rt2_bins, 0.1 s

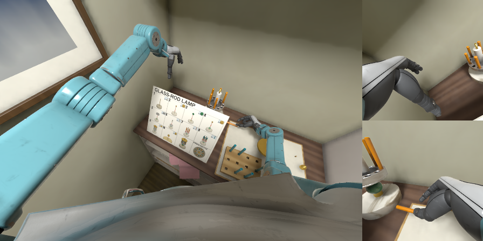R 481 -436 56, 43 58 -69, 80 -60 0, 10, tips 15 29 124, 15 65 125, 6 43 74. L 656 -57 355, 10 -11 -99, -80 58 -15, 96, tips 15 12 123, 21 -106 124, 4 -106 125. Base. Camera 100 -10 701, 57 -8 -82, -14 -99 0

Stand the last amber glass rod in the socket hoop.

0 128 128 126 128 128 128 227 128 128 128 128 128 128 128 128 128 128 128 128 128 128 128 0 128 128 128 128 128 128 128 128 128 128 128 128
